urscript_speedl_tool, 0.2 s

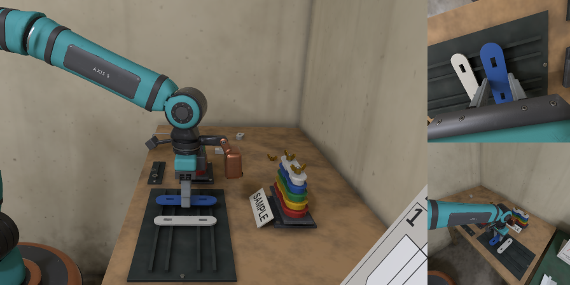R -53 426 809, 1 100 0, -2 0 100, 40. Camera 465, 1 33 94, 100 -3 0

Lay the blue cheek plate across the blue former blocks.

speedl(in_tool([-0.003, 0.081, -0.156, 0.00, -0.01, 0.92]), a=5)
rq_move(187)
